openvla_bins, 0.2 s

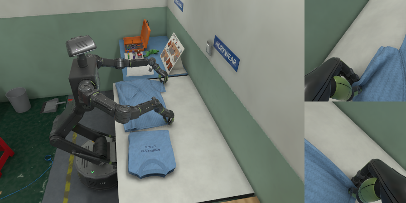R 119 149 1695, 3 79 61, 97 -16 16, 0, tips 15 36 125, 22 50 125, 3 50 126, -12 47 122, -28 49 110. L 99 -175 2113, 3 79 62, -94 -18 28, 1, tips 15 -36 125, 21 -53 126, 4 -53 126, -12 -49 122, -28 -51 109. Base. Camera 1173, -2 -79 -61

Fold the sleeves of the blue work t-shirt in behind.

128 128 128 128 128 128 0 129 135 123 128 125 126 128 126 127 128 128 128 128 128 128 128 128 128 128 128 128 0 128 129 128 128 126 129 128 128 128 128 128 128 128 128 128 128 128 128
